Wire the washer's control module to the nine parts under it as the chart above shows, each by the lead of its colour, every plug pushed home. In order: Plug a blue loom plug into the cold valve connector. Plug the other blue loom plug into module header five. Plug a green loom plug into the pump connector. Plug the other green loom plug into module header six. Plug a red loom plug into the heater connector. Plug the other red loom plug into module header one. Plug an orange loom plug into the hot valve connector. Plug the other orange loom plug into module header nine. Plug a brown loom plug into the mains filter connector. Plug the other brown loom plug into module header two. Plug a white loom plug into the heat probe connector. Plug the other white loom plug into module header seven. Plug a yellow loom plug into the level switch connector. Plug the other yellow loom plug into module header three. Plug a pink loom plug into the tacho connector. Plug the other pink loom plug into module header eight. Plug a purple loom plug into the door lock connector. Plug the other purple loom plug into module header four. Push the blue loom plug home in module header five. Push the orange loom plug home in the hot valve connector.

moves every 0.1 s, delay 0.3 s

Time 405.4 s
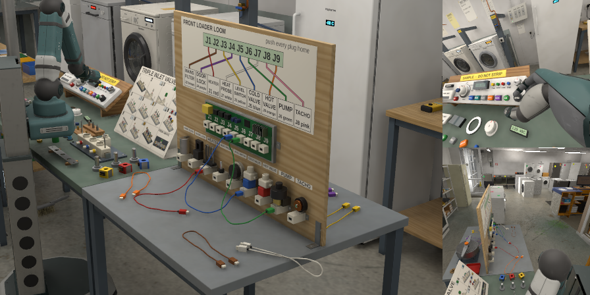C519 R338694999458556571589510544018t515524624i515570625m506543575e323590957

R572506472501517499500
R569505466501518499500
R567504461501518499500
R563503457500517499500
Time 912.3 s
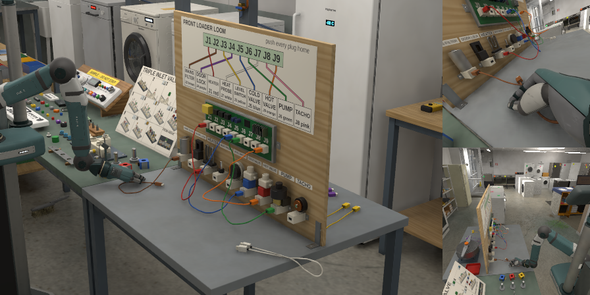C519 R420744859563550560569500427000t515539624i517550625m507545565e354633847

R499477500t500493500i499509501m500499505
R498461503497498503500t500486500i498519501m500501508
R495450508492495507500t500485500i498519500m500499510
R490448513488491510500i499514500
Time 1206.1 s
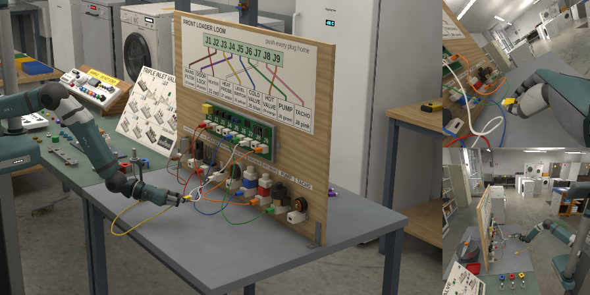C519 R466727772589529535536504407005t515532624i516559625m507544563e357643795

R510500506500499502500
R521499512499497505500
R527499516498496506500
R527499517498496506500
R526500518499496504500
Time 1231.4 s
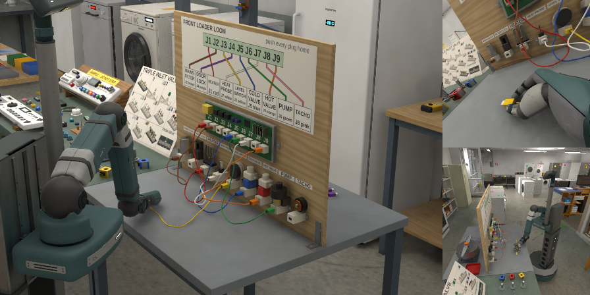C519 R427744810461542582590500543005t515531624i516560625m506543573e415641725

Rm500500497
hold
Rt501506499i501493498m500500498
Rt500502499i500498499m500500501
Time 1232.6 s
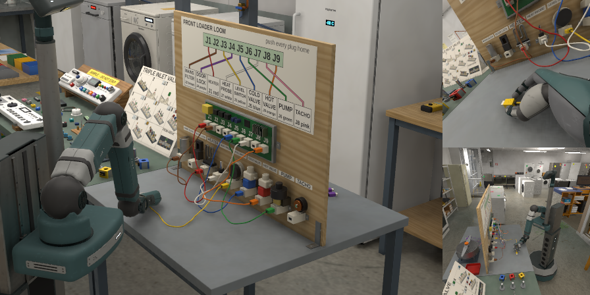C519 R427744810461542582590500543012t515527624i516564625m506544569e415641725

R500501500m500500502
Rm500500502
R499500501
Rm500500501
R500500500
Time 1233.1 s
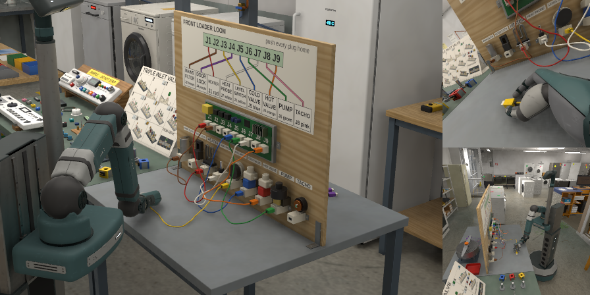C519 R427744810461542582590500543013t515527624i515567625m506543573e415642725

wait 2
Rt500503501i500495500
hold
Rt500504500i500495500
Rt500505500i501494500
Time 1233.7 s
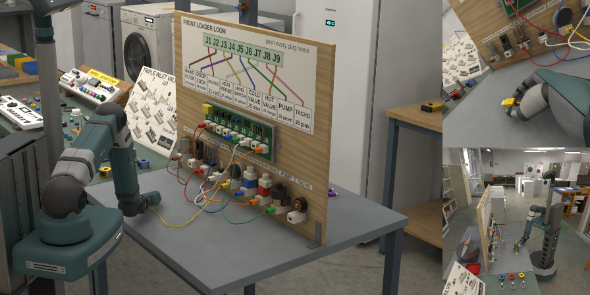C519 R427744810461542582590500543013t515527624i515567625m506543574e415642725

Rt500505500i501495500
Rt500501500i500498500
Rt500506498i500494498
Rt500510497i501489497m500500497
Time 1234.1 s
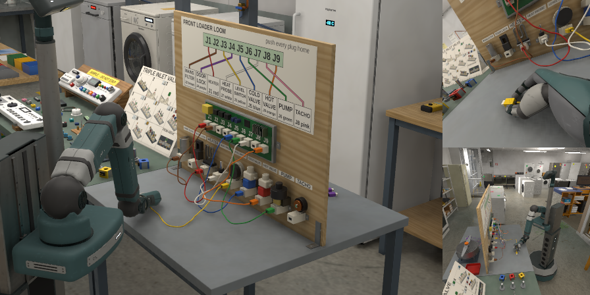C519 R427744810461542582590500543008t515530625i515562626m506543574e415642725

Rt501513496i502487496
Rm500500497
Rt501511497i502489497m500500497
Rt500507498i501493498m500500497
Rt500506499i501494498m500500497
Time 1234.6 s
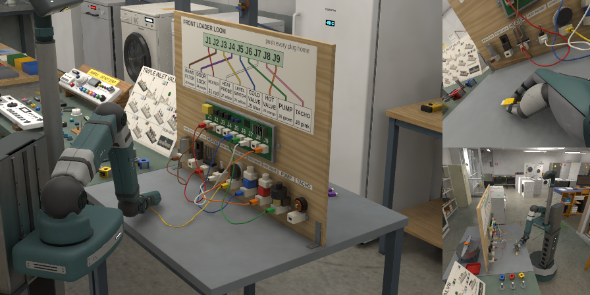C519 R427744810461542582590500543005t515532624i515560626m506543573e415642725

R500499500t500508498i501492497m500500497
R500494500i501491497m500500497
R500487499t501510498m500500497
R501476499
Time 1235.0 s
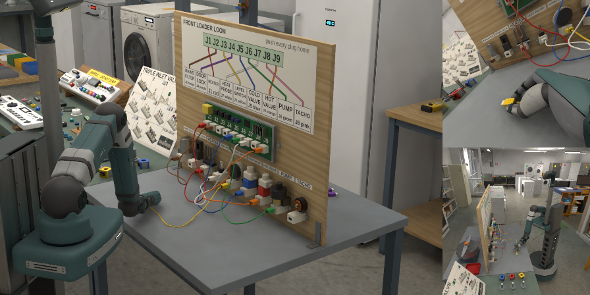C519 R427744810461542582590500543005t515531625i516560626m506544568e415642725

R502467498m500501498
R504461497501501501500
R506460495501502501500
R508459495501502501500
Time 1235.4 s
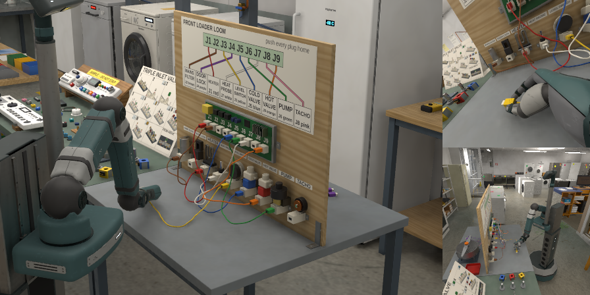C519 R427737810461542582590500543005t515531625i516560626m507544565e415637723

R509459495502502501500
R510459495502502500500
R511460495501502500500
R513460496501503501500
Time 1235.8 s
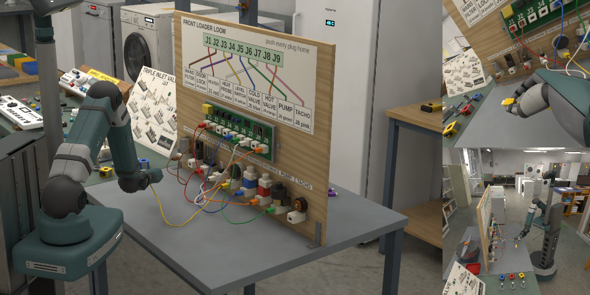C519 R430719808463540584591500541006t515531625i516560626m507545564e414623715

R515461498501503501500
R517462499500503500500
R518463499500503500500
R517467499500503500500
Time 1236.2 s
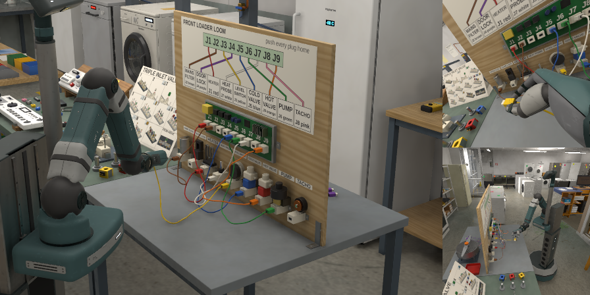C519 R436701806466538586593500537006t515531625i516560626m507545564e413611705

R514474500500502500500
R508485500
hold
hold
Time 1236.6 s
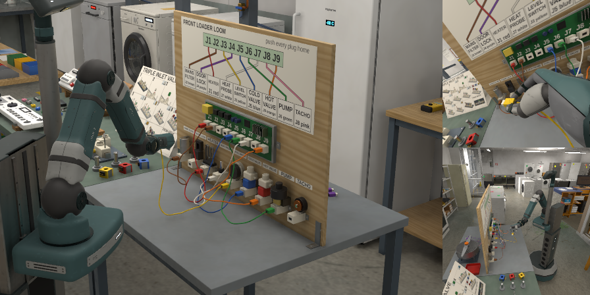C519 R443687806469539587594501533006t515532625i516560626m507545564e413603696

hold
hold
hold
Rm500500499
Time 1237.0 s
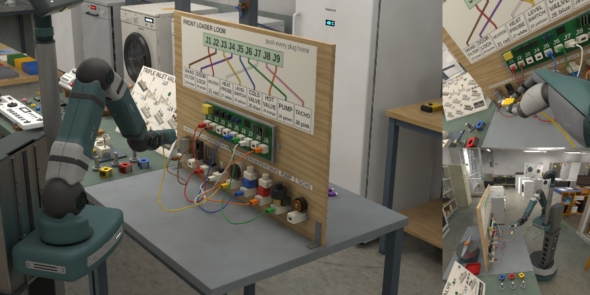C519 R444684806470539587595501532006t515532625i516560626m507545564e412602693

R500500500500500500500t501510497
hold
hold
hold
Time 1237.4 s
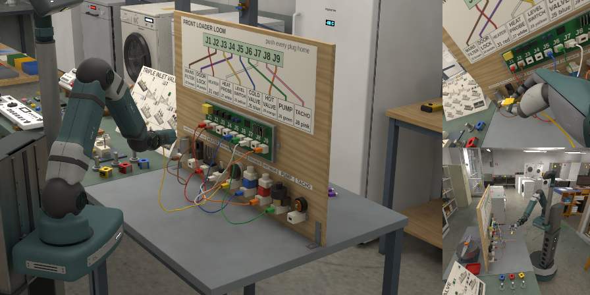C519 R444684806470539587595501532006t515532625i516560626m507545564e412602693

hold
hold
hold
hold
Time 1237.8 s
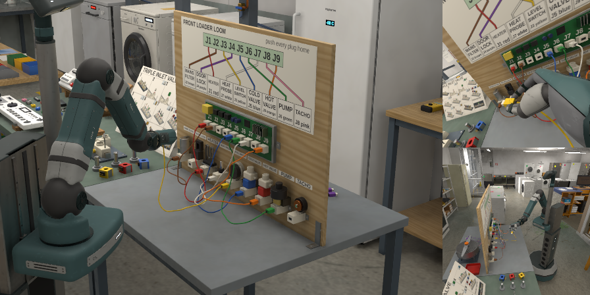C519 R444684806470539587595501532006t515532625i516560626m507545563e412602693

Rt502512497i502490497
Rt502516495i502486495
Ri502485495
Rt502516495
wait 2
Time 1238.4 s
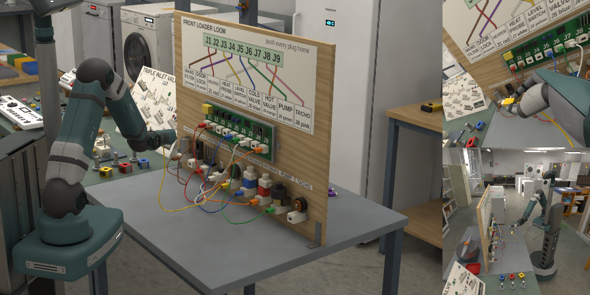C519 R444684806470539587595501532005t515532625i516560626m507545563e412602693

hold
R493512500500499500500
R486527500500498500500
R481538500500497500500
R479543501500496500500
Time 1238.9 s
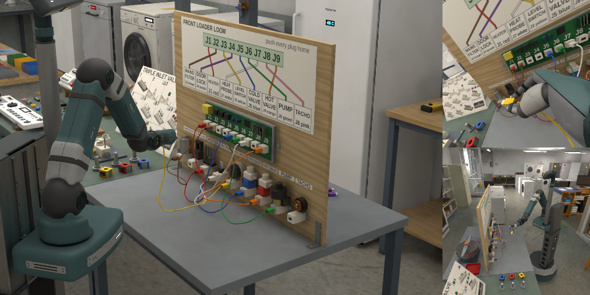C519 R444685806470539587595500532005t515532625i515560626m507545563e412602693

R480546502500496500500
R482547503499496499500
R485549504499497499500
R488548505499497499500
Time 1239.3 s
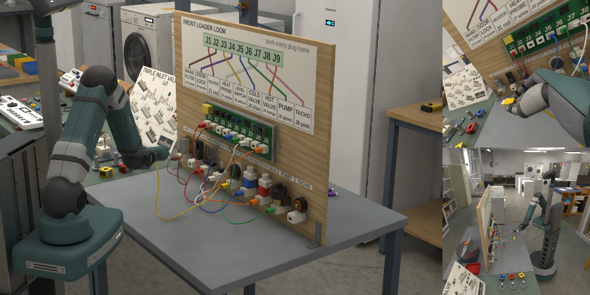C519 R437699806466539586593500536005t515532625i515560626m507545563e413609702

R489548506498498500500
R490548506498498500500
R493545504499498499500
R496539502
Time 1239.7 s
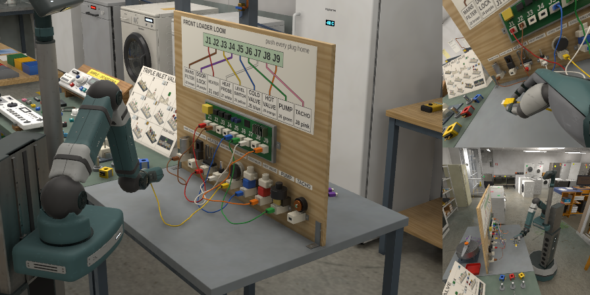C519 R430723808462541583591500541005t515532625i515560626m507545563e414622715

R499528500
R500516499
R500507499
hold
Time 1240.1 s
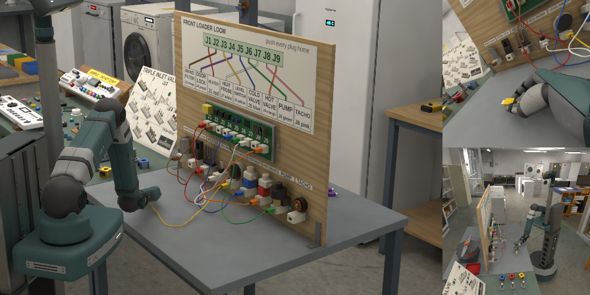C519 R427741810461542582590500543005t515532625i515560626m507545563e415638723

hold
Rt501512496i502488496
Rt500504499i500496499
Rt500499500i500501500
Rt500497500i499503500
Rt500495500i499505500
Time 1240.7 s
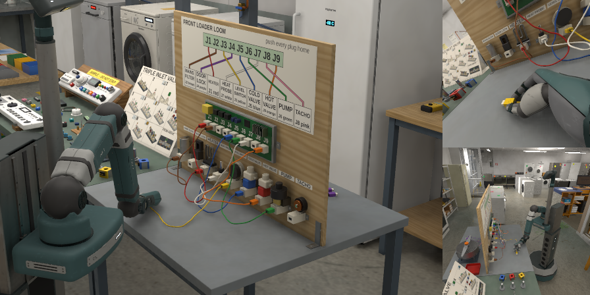C519 R427744810461542582590500543005t515532625i515560626m507545563e415642725

Rt500491499i500510499m500500502
Rt500494500i500508500m500499507
Ri500505500
Ri500501500m500500506
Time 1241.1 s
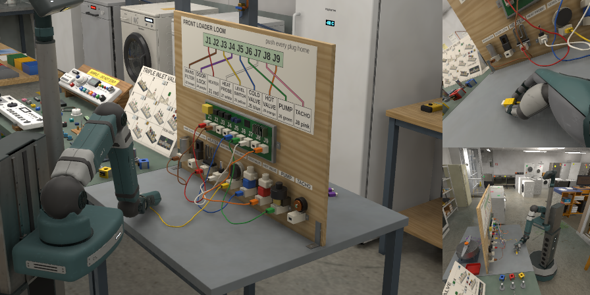C519 R427744810461542582590500543011t515528625i515564626m507545563e415642725

Rm500500502
Rt500501500m500500502
Rm499500502
R500499500
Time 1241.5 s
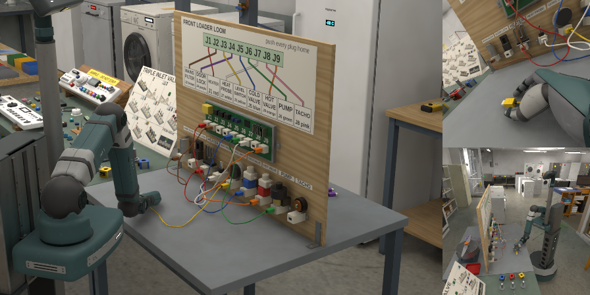C519 R427744810461542582590500543019t515523625i515570626m507544571e415642725

Rm500500502
Rm500500502
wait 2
Rt500506500i500495500
hold
Rt500506500i500495500
Rt500505500i500494500
Rt500505500i500495500
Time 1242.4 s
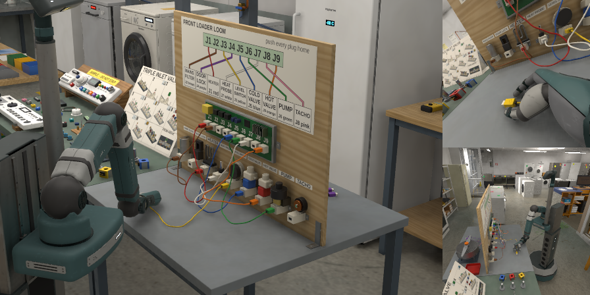C519 R427744810461542582590500543018t515524625i515570625m506543574e415642725

Rt500505500i500494500
Rt500501499i500498499
Rt500504498i501494498m500500499
Rt500509497i501491497m500500497
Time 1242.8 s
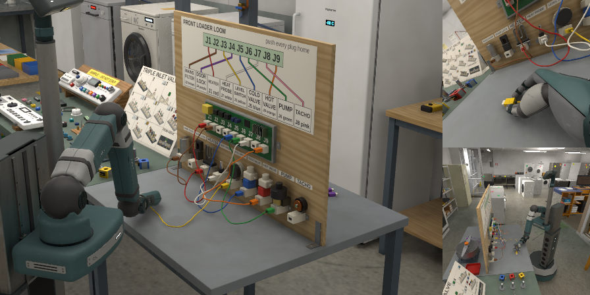C519 R427744810461542582590500543008t515531625i515564626m506544574e415642725

Rt501511497i502490497
Rm500500497
Rm500500497
Ri501490497m500500497
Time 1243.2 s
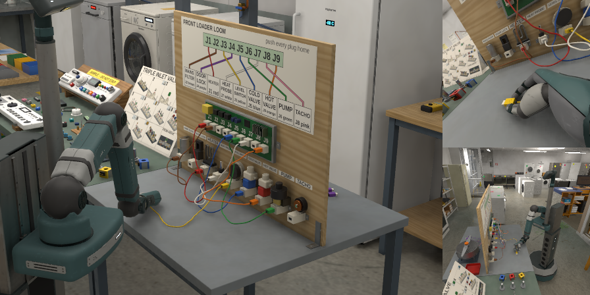C519 R427744810461542582590500543005t515532624i515561625m506544573e415642725

Rm500500497
hold
R500496500t501514495i502487495m500500497
R500489500t501515495i502486495m500500497
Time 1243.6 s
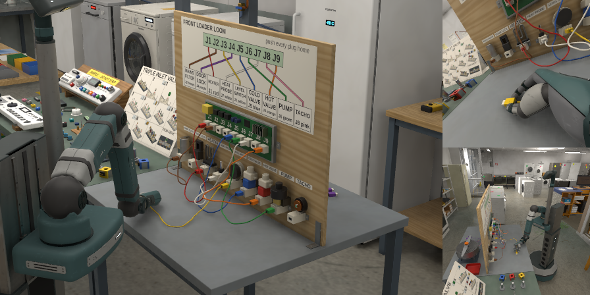C519 R427744810461542582590500543005t515533624i516561625m506544570e415642725

R501479500t501516495i502485495m500500497
R502467498m500500497
R504458497500501501500
R507454495501502501500
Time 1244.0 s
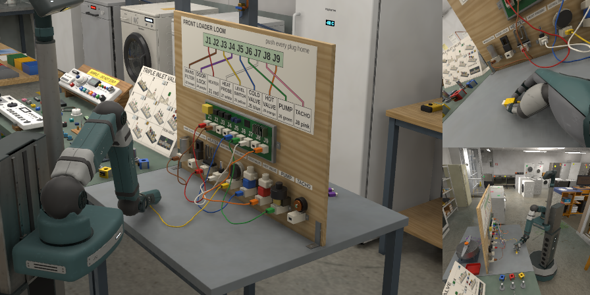C519 R427742810461542582590500543004t515533624i516561625m506544566e415640724

R510452494502502501500
R511452494502503501500
R512452494501503501500
R514453495501503500500
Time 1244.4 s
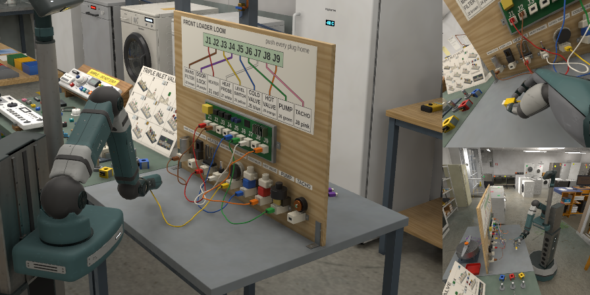C519 R429725809462541583591500542004t515533624i515561625m506544563e414626717

R517454497501503500500
R520455498500504500500
R520459499500503500500
R518466499500503500500
